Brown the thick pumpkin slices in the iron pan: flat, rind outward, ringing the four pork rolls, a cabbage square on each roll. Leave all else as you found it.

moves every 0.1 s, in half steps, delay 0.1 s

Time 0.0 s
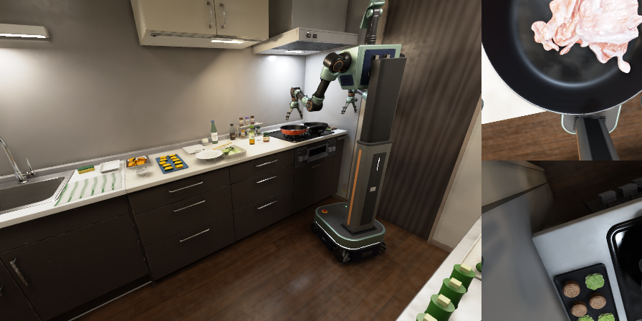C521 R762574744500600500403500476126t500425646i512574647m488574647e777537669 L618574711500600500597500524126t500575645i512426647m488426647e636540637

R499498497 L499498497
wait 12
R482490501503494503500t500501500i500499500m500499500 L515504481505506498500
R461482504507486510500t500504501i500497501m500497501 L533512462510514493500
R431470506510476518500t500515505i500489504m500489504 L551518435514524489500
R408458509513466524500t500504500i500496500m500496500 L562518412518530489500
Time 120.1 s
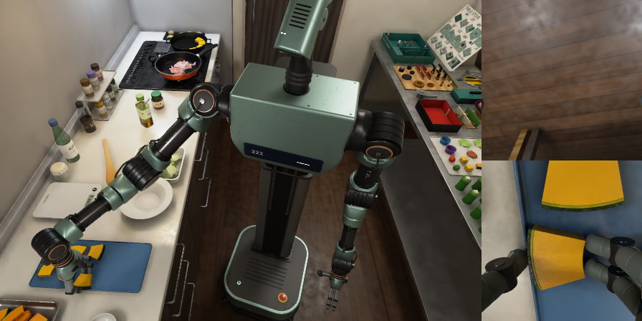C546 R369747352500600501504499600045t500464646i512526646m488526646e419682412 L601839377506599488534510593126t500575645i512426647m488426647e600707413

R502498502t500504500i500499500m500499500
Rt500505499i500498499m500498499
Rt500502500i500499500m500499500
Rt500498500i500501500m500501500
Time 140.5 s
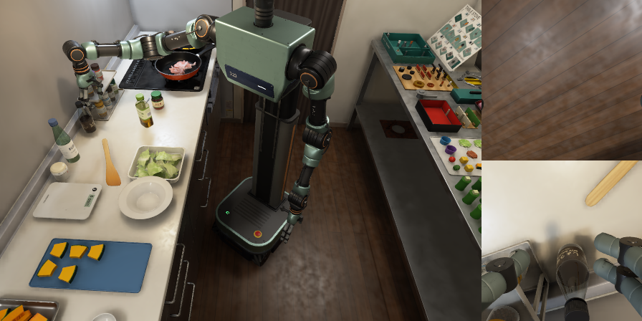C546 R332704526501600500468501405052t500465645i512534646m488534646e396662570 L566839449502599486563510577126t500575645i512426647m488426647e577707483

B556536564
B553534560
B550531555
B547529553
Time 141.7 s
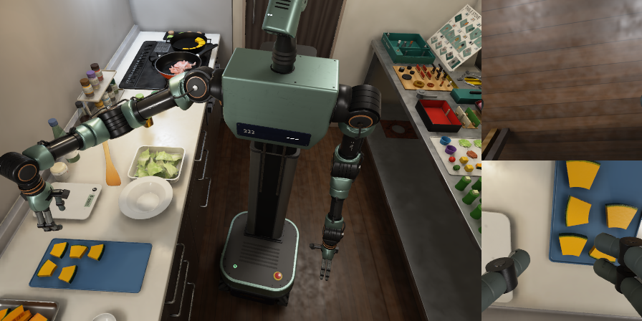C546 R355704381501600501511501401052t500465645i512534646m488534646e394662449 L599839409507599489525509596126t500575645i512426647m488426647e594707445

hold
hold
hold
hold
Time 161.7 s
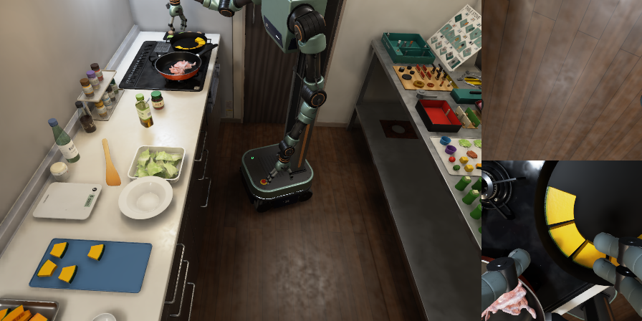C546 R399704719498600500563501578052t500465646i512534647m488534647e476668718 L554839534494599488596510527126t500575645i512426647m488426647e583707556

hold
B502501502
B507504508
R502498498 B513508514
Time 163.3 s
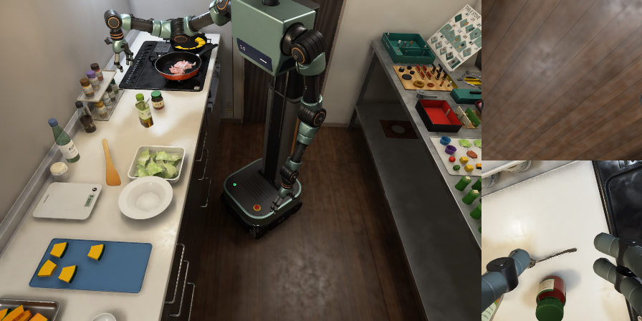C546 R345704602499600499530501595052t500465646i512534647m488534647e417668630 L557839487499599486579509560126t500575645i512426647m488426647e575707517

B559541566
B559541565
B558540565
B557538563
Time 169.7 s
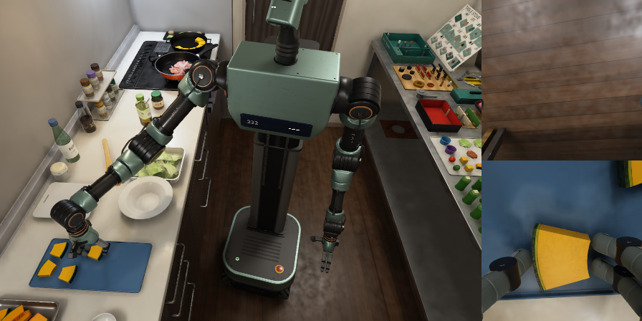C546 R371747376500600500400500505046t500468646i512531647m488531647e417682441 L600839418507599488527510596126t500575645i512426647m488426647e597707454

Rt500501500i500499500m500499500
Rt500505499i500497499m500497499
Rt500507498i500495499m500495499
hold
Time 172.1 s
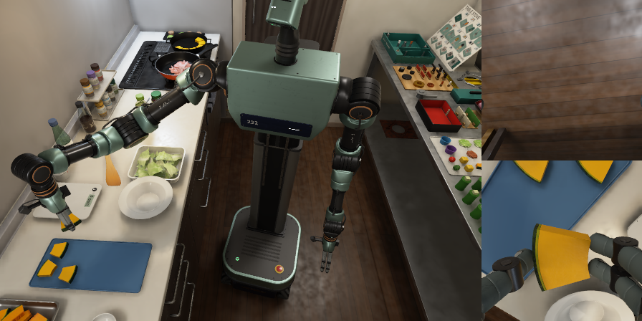C546 R363704380499600497435502576042t500470645i512529647m488529647e404669446 L600839418507599488527510596126t500575645i512426647m488426647e597707454

hold
B498499498
B493496492
B486492484
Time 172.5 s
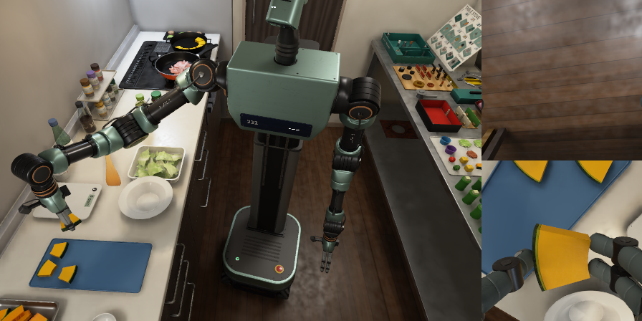C546 R363704381499600497435501576042t500470645i512529647m488529647e404669447 L600839418507599488527509596126t500575645i512426647m488426647e597707454

B479487477
B474484470
B468481463
B462478456
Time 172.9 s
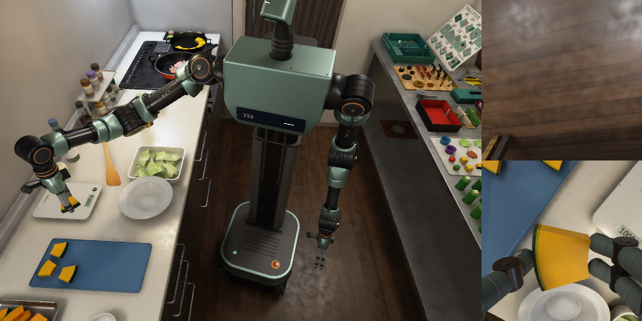C546 R354704401499600498440501580042t500470645i512529647m488529647e399668465 L594839423506599488534509594126t500575645i512426647m488426647e593707459

B458476452
B453474446
B448472442
B444470438
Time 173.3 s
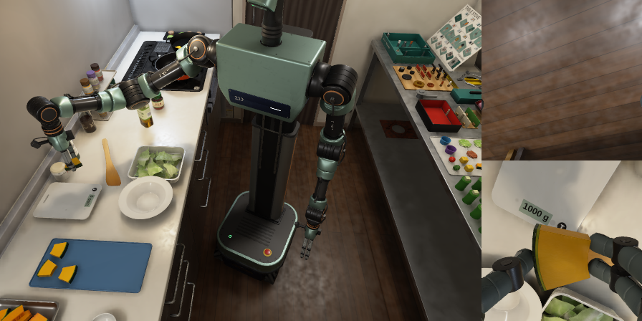C546 R340704448499600498452502588042t500470645i512529647m488529647e395669505 L581839435504599487547509588126t500575645i512426647m488426647e585707470

B442468434
B439467431
B438467430
B437467429
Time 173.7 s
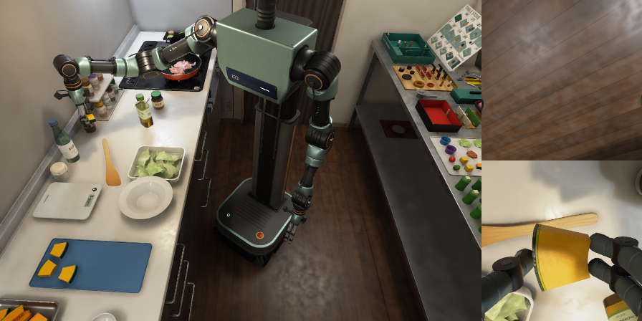C546 R334704515498600498471502596042t500470645i512529647m488529647e398668559 L567839454502599486563509577126t500575645i512426647m488426647e578707488

B439467430
B438467430
B440468433
B442468434
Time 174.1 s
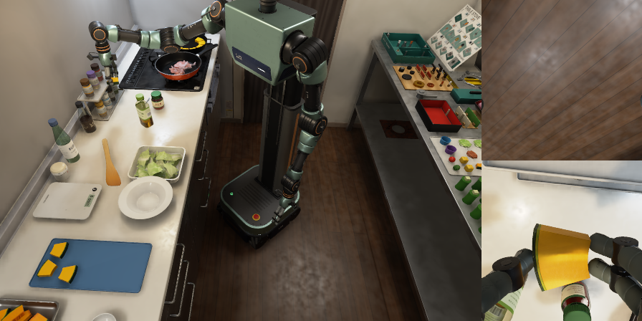C546 R341704587498600498492502600042t500470645i512529647m488529647e414669616 L556839478499599486578510561126t500575645i512426647m488426647e574707508

B446470438
B449472442
B452474445
B458477452
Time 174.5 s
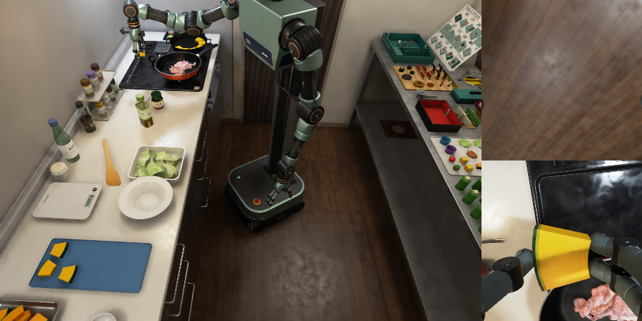C546 R361704650498600498511502599042t500470645i512529647m488529647e438669664 L550839500496599487589509545126t500575645i512426647m488426647e574707527

B464479458
B468481463
B474485470
B480488477
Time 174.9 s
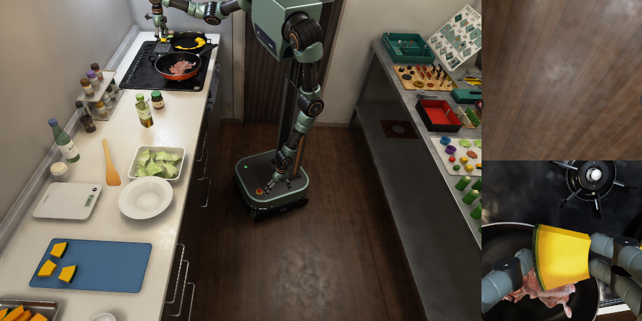C546 R382704689497600499525502597042t500470645i512529647m488529647e460669693 L549839516494599487594510533126t500575645i512426647m488426647e576707539

B486491484
B493496492
hold
hold
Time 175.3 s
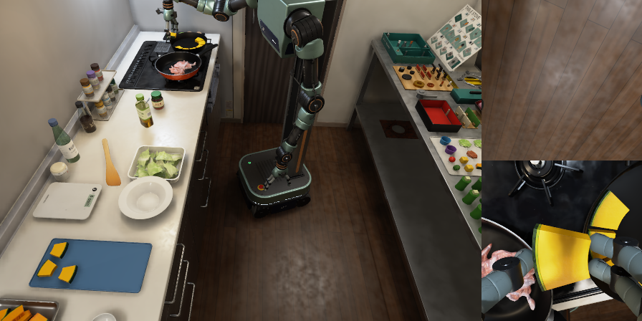C546 R392704704497600499530502596042t500470645i512529647m488529647e469669704 L550839523493599488596510528126t500575645i512426647m488426647e578707544

hold
hold
hold
hold
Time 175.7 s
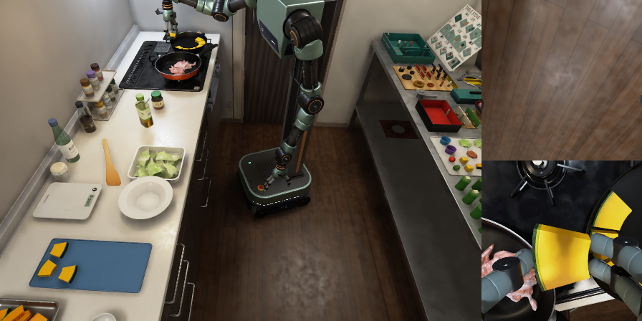C546 R391704703497600499529502596042t500470645i512529647m488529647e469669703 L549839522494599488596509528126t500575645i512426647m488426647e578707544

hold
hold
hold
hold
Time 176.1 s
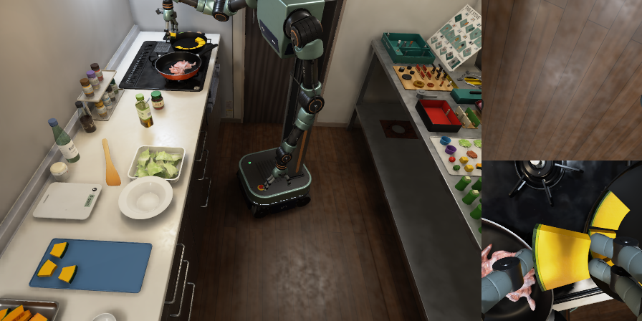C546 R391704704497600499529502596042t500470645i512529647m488529647e469669704 L550839522494599488596510528126t500575645i512426647m488426647e578707544

hold
hold
R502500512500512500500
R502504524500528500500
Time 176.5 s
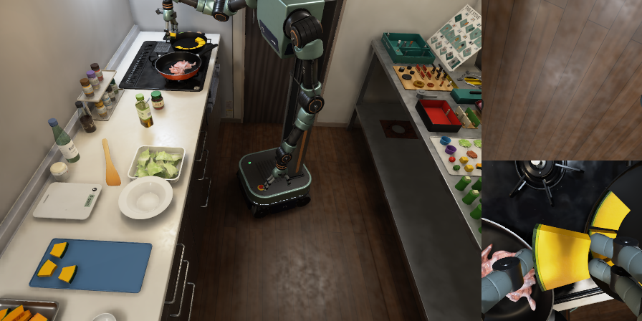C546 R391704703497600499529502596042t500470645i512529647m488529647e469669704 L550839522494599488596510528126t500575645i512426647m488426647e578707544

R501510544500546498500
R503518560498562498500
R504524570498572500500
R509528573498576502500
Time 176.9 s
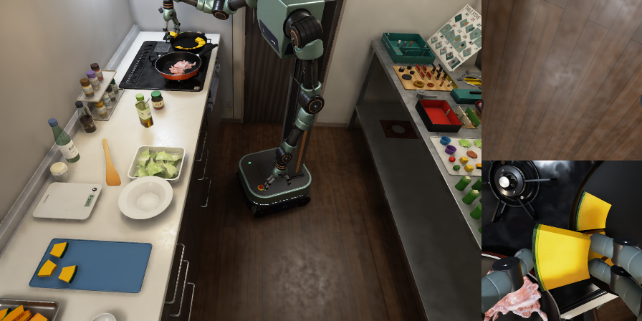C546 R391707713498600499559502581042t500470645i512529647m488529647e469666706 L550839522494599488596510528126t500575645i512426647m488426647e578707544

R511530575497578507500
R515532573496574513500
R515532558494554517500
R514530542495534519500
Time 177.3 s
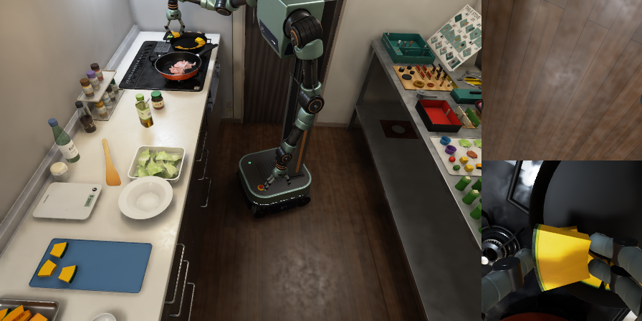C546 R393715729493600498594507535042t500470645i512529647m488529647e474663713 L550839522494599488596510528126t500575645i512426647m488426647e578707544

R511520519496514517500
R506510501498502510500
R503502493499498506500
R501498496498498502500
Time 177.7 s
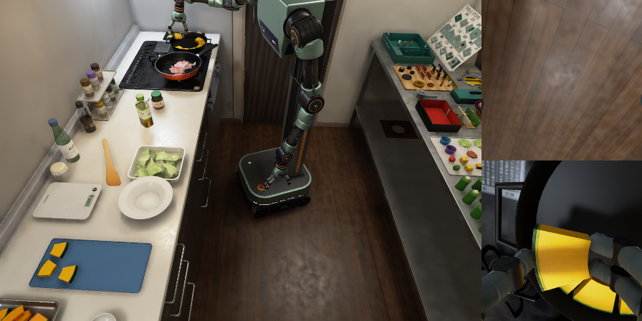C546 R394720735481598497596519520042t500470645i512529647m488529647e483662720 L550839522494599488596510528126t500575645i512426647m488426647e578707544

hold
hold
hold
hold
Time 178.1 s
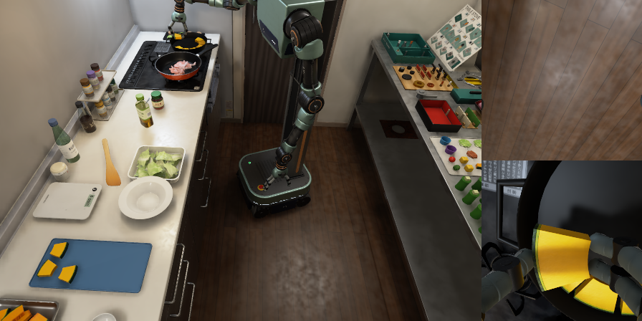C546 R394720735481598496596520520042t500470645i512529647m488529647e483662721 L549839522494599488596510528126t500575645i512426647m488426647e578707544

hold
R502512500
R500526500502502500500
R498534500
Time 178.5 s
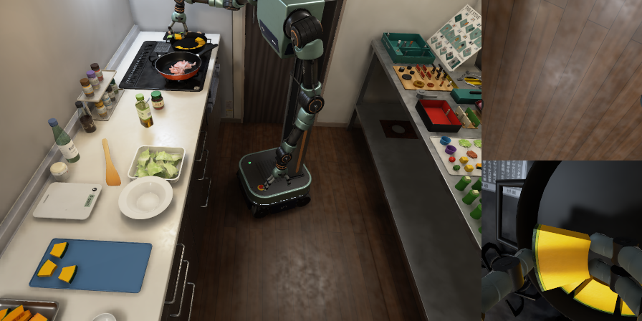C546 R394721735481598496596520520042t500470645i512529647m488529647e483662720 L550839522494599488596510528126t500575645i512426647m488426647e578707544

R498534500500502500500
R500534500
R502530500
R502520500
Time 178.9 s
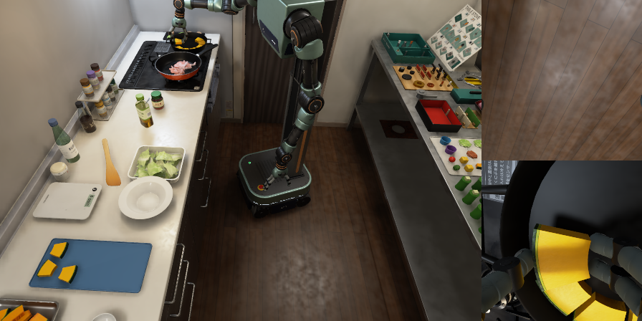C546 R393730735481598496596519519042t500470645i512529647m488529647e481666717 L549839522494599488596509528126t500575645i512426647m488426647e578707544

R502512500t500505499i500496499m500495499
Rt500502500i500499500m500498500
Rt500499500i500501500m500501500
Rt500498500i500502500m500503500
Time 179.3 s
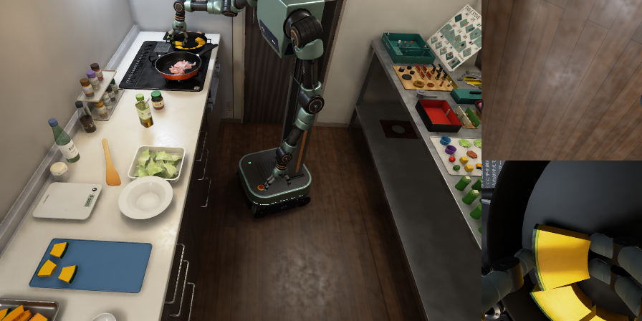C546 R393733735481598496596519519043t500469646i512529647m488529647e480668715 L550839522494599488596510528126t500575645i512426647m488426647e578707544

Rt500497500i500504500m500504500
R504498497
hold
Ri500503500m500503500
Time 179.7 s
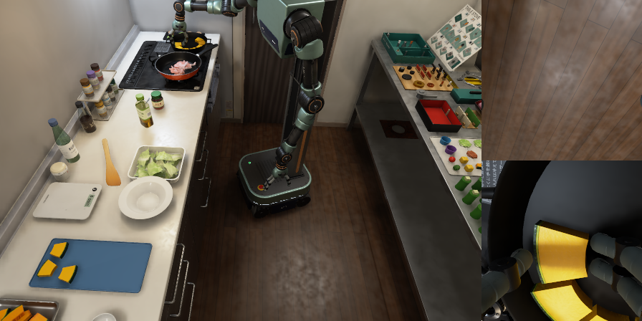C546 R393733735481598496596519519048t500467646i512532647m488531647e480668715 L550839522494599488596509528126t500575645i512426647m488426647e578707544

R502498500500500502500
R500494500498500510500m500503500
R500492500497500519500t500501500i500501500m500501500
R499492496496500517500t500504499i500497500m500496500
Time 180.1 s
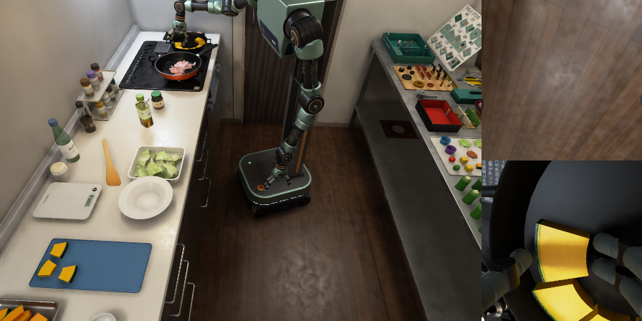C546 R393733735478597496596522519051t500466646i512534646m488534647e482667717 L549839522494599488596509528126t500575645i512426647m488426647e578707544

R499494492498500510500t500506499i500495500m500495500
R497498490499500506500t500506499i500495499m500495499
R497498490t500502500i500497500m500497500
R497498492i500499500m500499500
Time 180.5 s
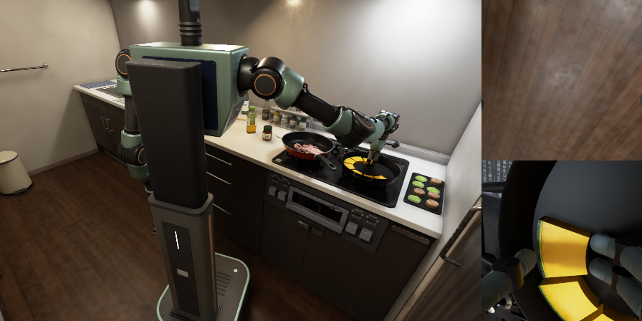C531 R660643495513595528460531414042t500471645i512530646m488530646e594577427 L396750492494599512466510406126t500575645i512426647m488426647e397618457

R496498504t500502500i500498500m500498500
Ri500497500m500497500
Rt500501500i500499500m500499500
Rt500504499i500496499m500496499
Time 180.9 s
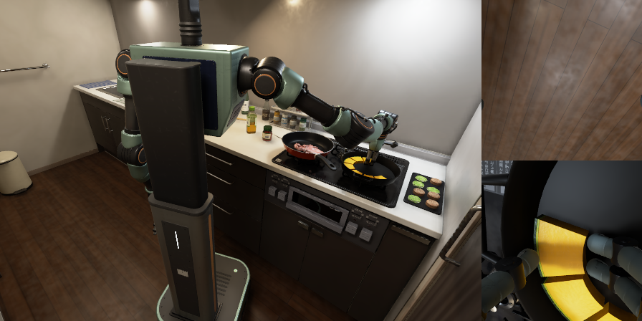C531 R660644497513595528460531414038t500473645i512528646m488528646e593578427 L396750493494599512466510406126t500575645i512426647m488426647e397618457

Rt500500501i500499500m500500501
Rt500503500i500497500m500497500
Rt500498501i500501501m500501501
Rt500499500i500500501m500499500
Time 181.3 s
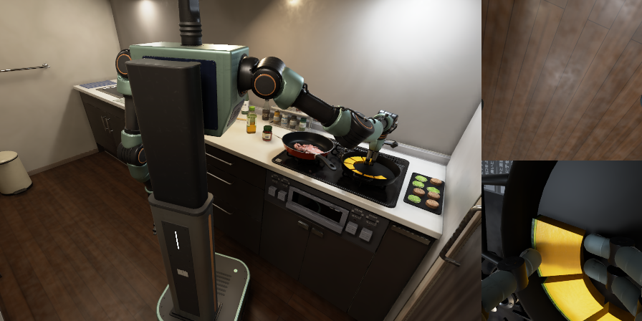C531 R660644497513595528460531414034t500475645i512526646m488526647e593578427 L396750493494599512466510406126t500575645i512426647m488426647e397618457

R497494497
R496486496i500499500
R496472496
R497456494
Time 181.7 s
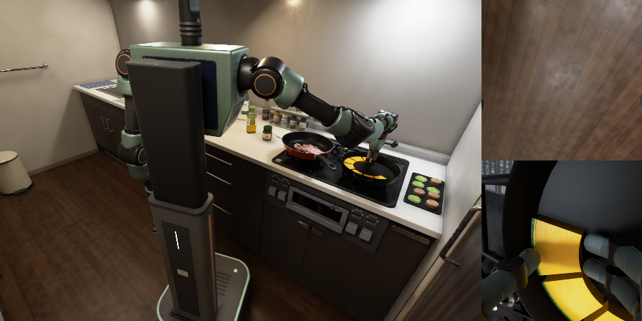C531 R660643496513595528460531414035t500474645i512526647m488525647e594577426 L396750493494599512466509406126t500575645i512426647m488426647e397618457

R500448497497500500500t500496500i500503500m500503500
R507452499489498500500
R507456504480492503500t500494500i500506500m500506500
R494454517476480504500m500505500
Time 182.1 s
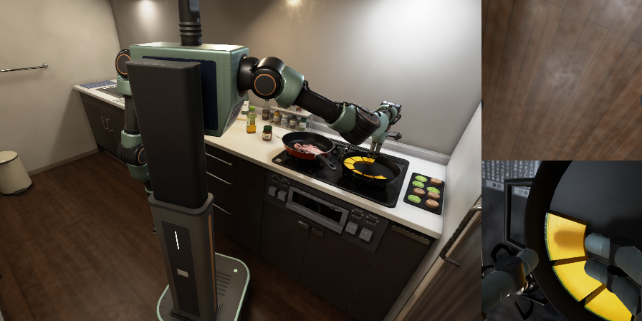C531 R661633496513596525461528412039t500471645i512528647m488527647e596573426 L396750492494599512466510406126t500575645i512426647m488426647e397618457

R474448531473462504500t500495500i500505500m500506500
R453442546474442505500
R439446557479430504500
R432456562486422503500
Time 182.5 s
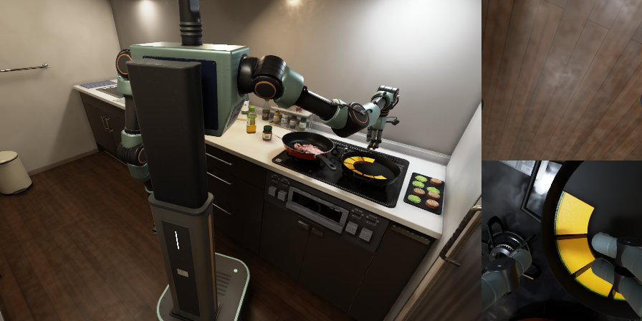C531 R656623502505599509487510401050t500466645i512533647m488533647e594575443 L396750493494599512466509406126t500575645i512426647m488426647e397618457

R429468559490420501500i500501500
R430478554496422499500
R440486548500432500500
R456492532501450499500
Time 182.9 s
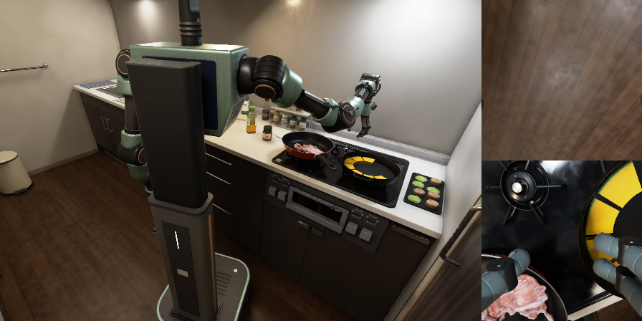C531 R641616515502600503545502411052t500465645i512534647m488534647e590578455 L396750493494599512466509406126t500575645i512426647m488426647e397618457

R470496518503470500500
R486498506501488501500
hold
R499498499500500500500
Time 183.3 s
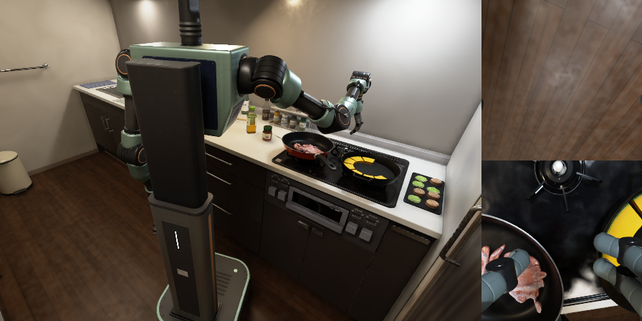C531 R634615520501600504566502425052t500465645i512534647m488534647e588580457 L396750493494599512466510406126t500575645i512426647m488426647e397618457

hold
hold
hold
B502502501
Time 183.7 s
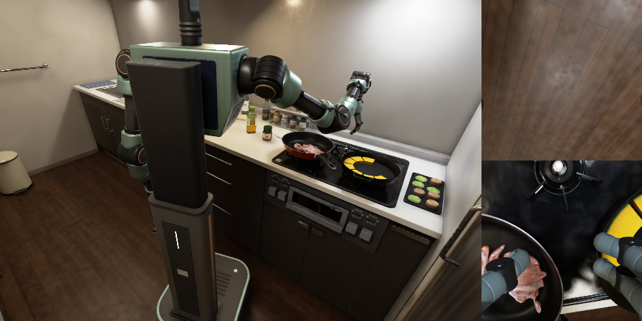C531 R634615520501600503566502425052t500465645i512534647m488534647e588580458 L396750492494599512466510406126t500575645i512426647m488426647e397618457

B506506504
B511511507
B515514509
B518518511
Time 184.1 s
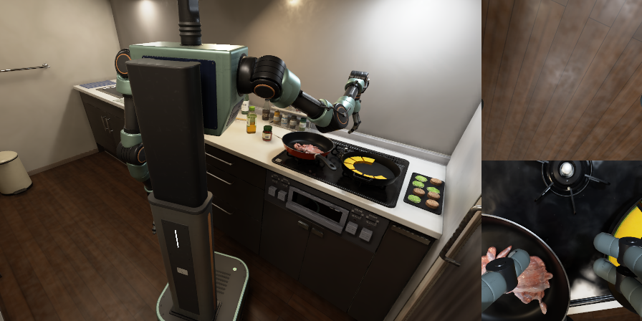C531 R632615524501600504567503426052t500465645i512534647m488534647e586580462 L394750494494599512467510406126t500575645i512426647m488426647e395618459

B521522514
B525526517
B529529519
B531532520
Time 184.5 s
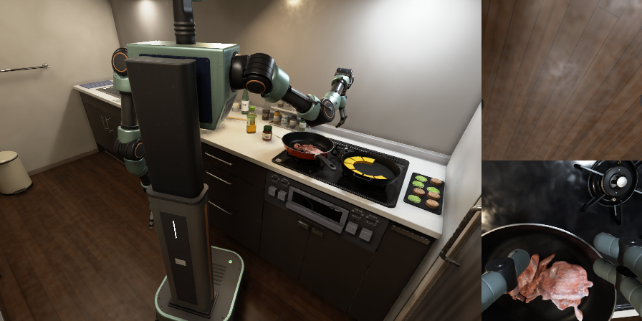C531 R622615544500600504570502429052t500465645i512534647m488534647e579580479 L385750503493599512471510405126t500575645i512426647m488426647e388618468

B535536522
B537538524
B540541526
B542544528
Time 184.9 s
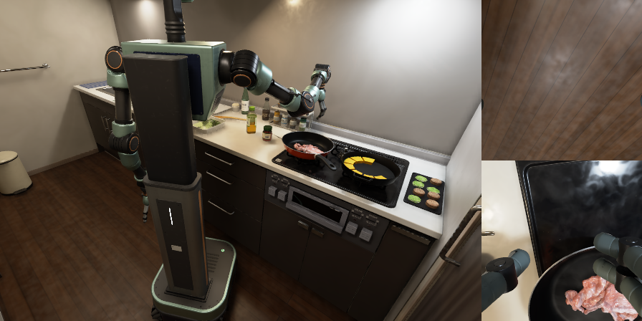C531 R604615574500600504575502434052t500465645i512534647m488534647e565580506 L370750517492599512478510403126t500575645i512426647m488426647e375618482

B543546529
B546549531
B548550531
B549551532
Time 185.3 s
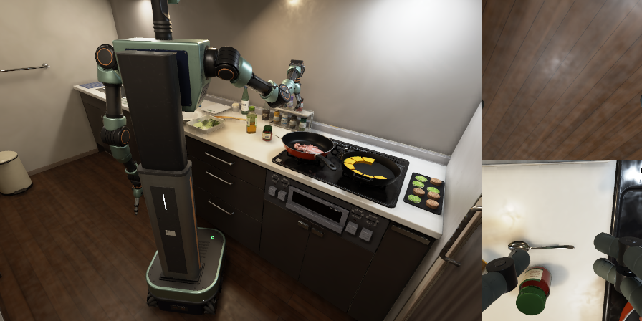C531 R577615610500600504580502441052t500465645i512534647m488534647e545580539 L350750533491599511487510401126t500575645i512426647m488426647e358618498

B550552533
B551553534
B550552533
B549552533
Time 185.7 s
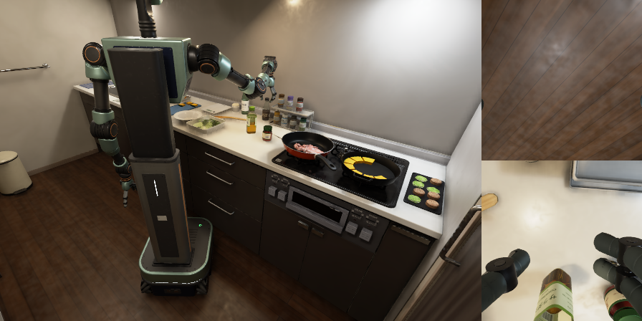C531 R543615649500600503586502449052t500465645i512534647m488534647e518580575 L324750549490599510497509401126t500575645i512426647m488426647e336618515

B549553533
B549552532
B548550532
B548550532
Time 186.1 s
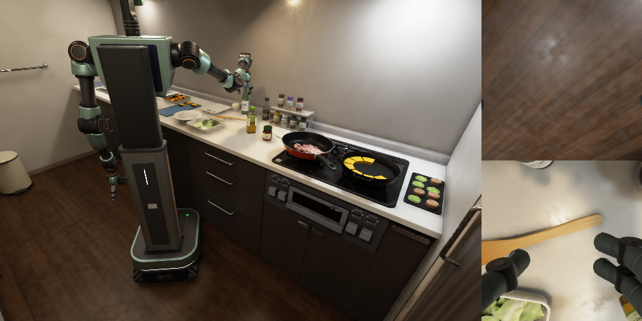C531 R505615683499600503591502458052t500465645i512534647m488534647e488580607 L298750562490599509507509401126t500575645i512426647m488426647e313618530

B546548530
B544546529
B542544528
B540541526
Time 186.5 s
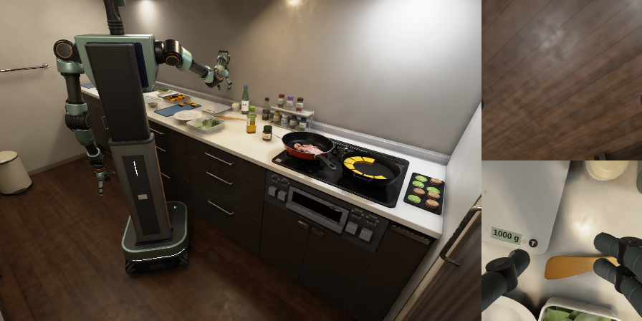C531 R466615712499600503594502467052t500465645i512534647m488534647e456580635 L272750572489599508516509402126t500575645i512426647m488426647e290618541

B538539525
B535536523
B531532520
B528529518
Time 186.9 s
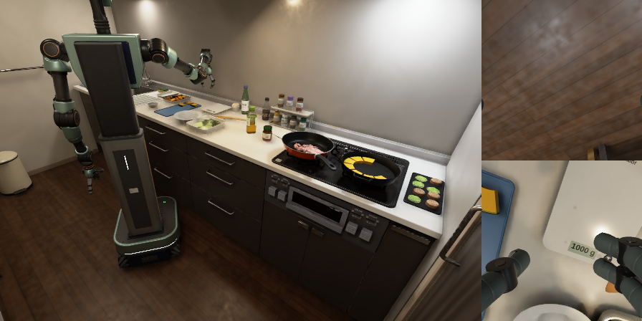C531 R433615733499600503597502474052t500465645i512534647m488534647e429580655 L250750578488599507524509403126t500575645i512426647m488426647e270618549

B525525516
B521521514
R503498497 B518518512
B514515510
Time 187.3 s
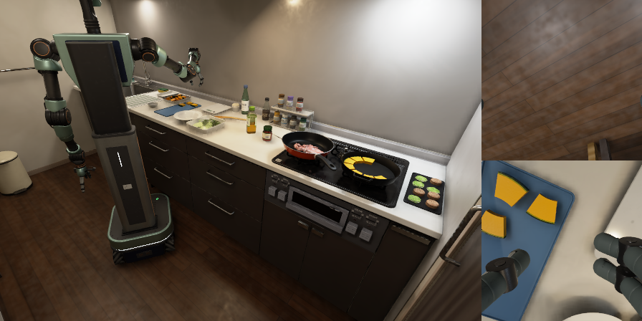C531 R410615745499600503598502479052t500465645i512534647m488534647e411580667 L235751581488599506528509405126t500575645i512426647m488426647e257618553

B511511507
B506506504
hold
hold
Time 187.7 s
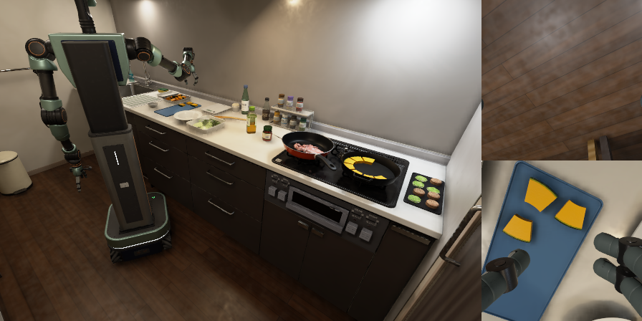C531 R400615750499600503598502481052t500465645i512534647m488534647e402580672 L228751582488599506531509405126t500575645i512426647m488426647e251618555

hold
hold
hold
hold
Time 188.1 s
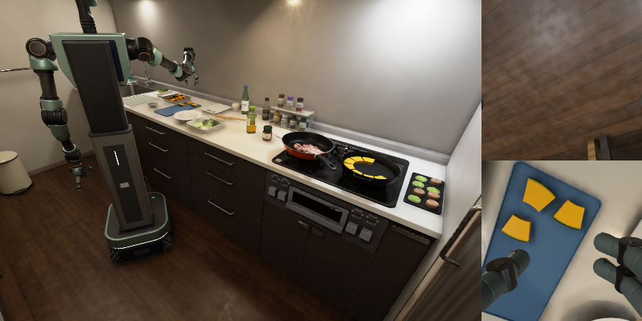C531 R401615750498600503598502481052t500465645i512534647m488534647e402580672 L229750582488599506531510405126t500575645i512426647m488426647e251618555

hold
hold
hold
hold
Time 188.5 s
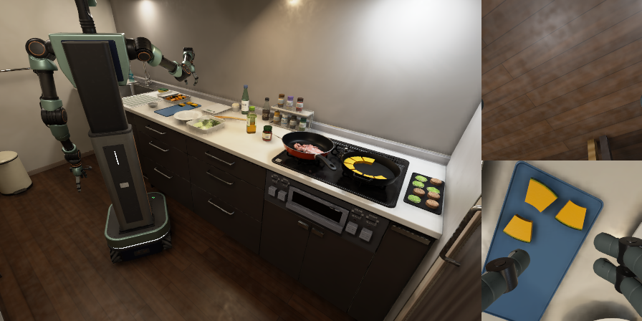C531 R400615750498600503598502481052t500465645i512534647m488534647e402580672 L229750582488599506531509405126t500575645i512426647m488426647e251618555

hold
R489508500500486500500
R480524500500470500500
R466544500500450497500
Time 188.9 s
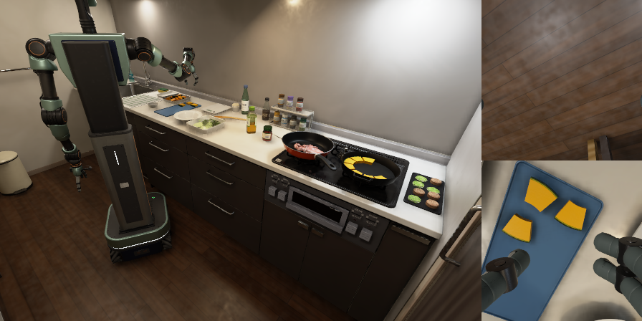C531 R400616750498600503599502485052t500465645i512534647m488534647e401581672 L229750582488599506531510405126t500575645i512426647m488426647e251618555

R456558498499432496500
R446566497499422496500
R445566495499420499500
R445564492499420499500
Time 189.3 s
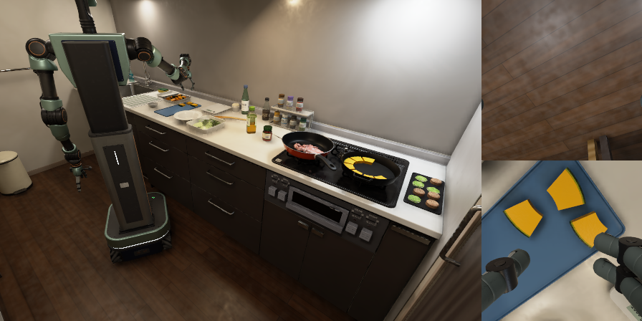C531 R391628750499600501595500532052t500465645i512534647m488534647e395587672 L229750582488599506531510405126t500575645i512426647m488426647e251618555

R451558490499426499500
R458546488499446499500
R469532491500470500500
R483516494
